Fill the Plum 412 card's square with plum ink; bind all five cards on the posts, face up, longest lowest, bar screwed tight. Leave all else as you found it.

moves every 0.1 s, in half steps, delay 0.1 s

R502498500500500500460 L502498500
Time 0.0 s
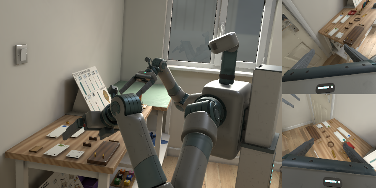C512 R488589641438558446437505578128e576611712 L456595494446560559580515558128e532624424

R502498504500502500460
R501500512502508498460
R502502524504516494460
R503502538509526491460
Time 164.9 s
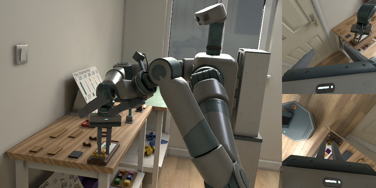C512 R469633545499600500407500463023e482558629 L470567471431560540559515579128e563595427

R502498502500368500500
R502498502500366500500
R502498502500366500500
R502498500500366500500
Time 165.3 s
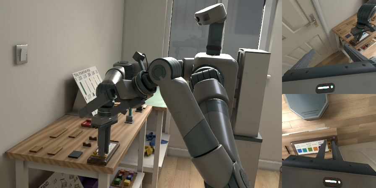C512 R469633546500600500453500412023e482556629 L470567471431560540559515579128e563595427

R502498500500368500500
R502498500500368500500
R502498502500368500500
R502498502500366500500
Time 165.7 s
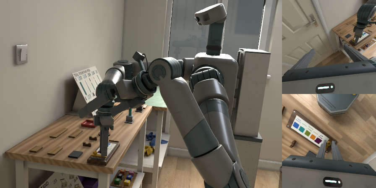C512 R469633545500600500540500408023e482555629 L470567471431560540559515579128e563595427

R502498502500366500500
R502498502500374500500
R502498502500412500500
R504498502500454500500
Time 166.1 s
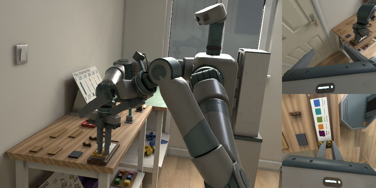C512 R469633545500600500593500463023e481554629 L470567471431560540559515579128e563595427

hold
hold
hold
R502496500500524500477
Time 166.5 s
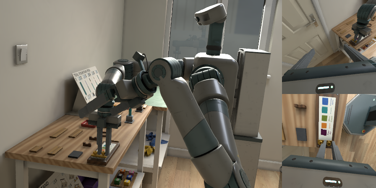C512 R469633546500600500597500475023e481554629 L470567471431560540559515579128e563595427

R502496500500550500500
R502498500500584500500e501508494
R502498502500608502500
R502498502500624502500
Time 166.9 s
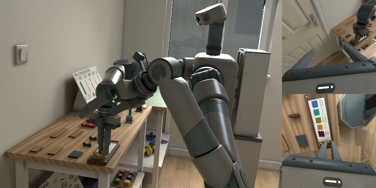C512 R469633545500600500583500444016e481554629 L470567471431560540559515579128e563595427

R500498502500632500500
R500498502500634500500
R500498502500634500500e502516498
R500498502500632500500
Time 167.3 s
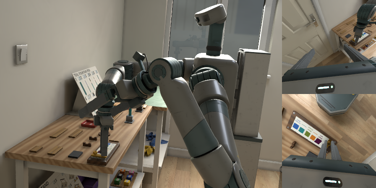C512 R469633545500600500519500402016e481555629 L470567471431560540559515579128e563595427

R500498502500634500500
R500498502500634500500
R500498502500634502500
R500498502500632502500
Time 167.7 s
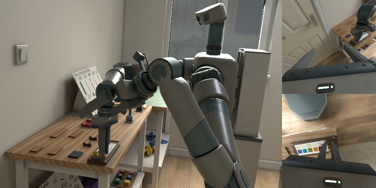C512 R469633545500600500442500418016e482557629 L470567471431560540559515579128e563595427

R502498504500632500500
R502498504500634500500
R502498504500634500500
R502498504502634500500
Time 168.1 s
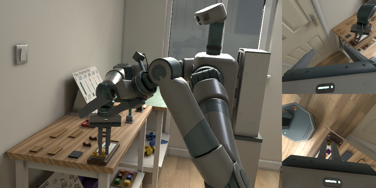C512 R469633545500600500401500485016e482559630 L470567471431560540559515579128e563595427

R502498504502632500500
R502498504500634500500
R502498504500634500500
R502498504500634500500
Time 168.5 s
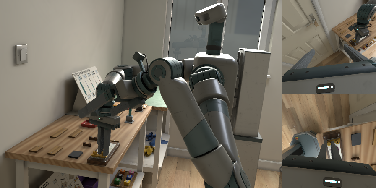C512 R469633545500600500421500561017e482561630 L470567471431560540559515579128e563595427

R502498504500632500500
R504498502500632500500
R504498502500634500500
R504498502500634500500
